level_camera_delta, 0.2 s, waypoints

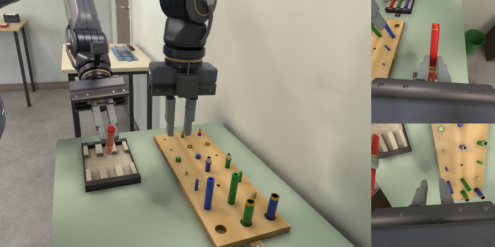R 2 234 471, -1 100 0, 97 1 24, 22. L -134 265 486, 34 62 -71, -92 6 -38, 13. Base. Camera 374, 3 43 90, 100 -6 0

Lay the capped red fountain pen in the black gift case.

R540507530500496499500 L504514532532497509497 B500500500
